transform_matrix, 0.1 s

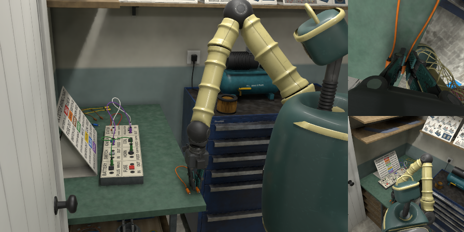R 462 -7 18, -1 0 -100, -73 -69 0, 11. Base. Camera 31 1132 813, 39 -84 -38, -90 -44 4
matrix: 0.686 -0.727 -0.006 0.462 -0.727 -0.686 0.001 -0.007 -0.005 0.004 -1.000 0.018; gripper: 0.011
base: 0.000 0.000 0.000

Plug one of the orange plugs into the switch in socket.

matrix: 0.686 -0.728 -0.006 0.462 -0.728 -0.686 0.002 -0.008 -0.005 0.003 -1.000 0.026; gripper: 0.007
